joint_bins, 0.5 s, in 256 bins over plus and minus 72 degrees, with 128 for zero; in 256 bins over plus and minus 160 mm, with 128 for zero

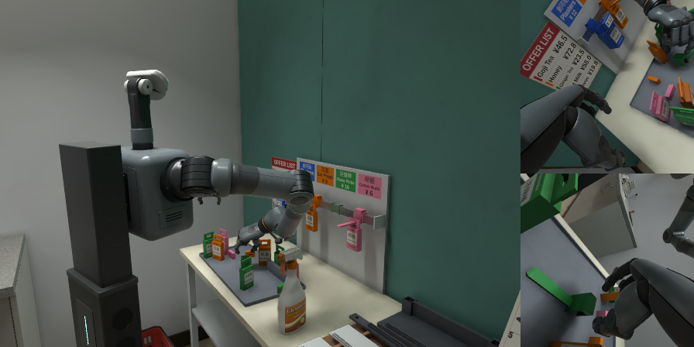R joints 70 49 -106 84 -19 44 26, 480 -2 83, 24 47 -85, -78 62 12, 27, tips 17 16 123, 26 77 125, 6 44 74, -13 40 66. L joints 10 64 -10 124 65 -67 -10, 541 279 232, 13 12 -98, -70 71 -1, 43, tips 17 -6 124, 27 -87 125, 6 -43 75, -13 -40 66. Torso joints 682. Base. Camera -526 -975 667, 74 65 -18, 66 -75 -2

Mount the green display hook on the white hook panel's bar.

125 124 126 123 131 127 122 24 128 137 128 127 119 128 128 128 128 128 128 128 128 128 128 128 128 128 128 115 128 128 128 128 128 128 128 128 128 128 128 128 129 128 128 128
